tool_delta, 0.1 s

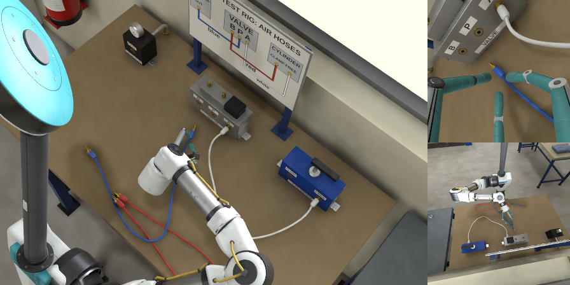R -40 1503 775, 25 66 71, -21 75 -62, 27, tips 0 -20 200, 17 10 200, -18 10 200. Base. Camera 1556, 3 89 46, 100 -3 0

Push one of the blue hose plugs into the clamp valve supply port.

R498497528499499501495t500501500i500499500m501499500 B500500500
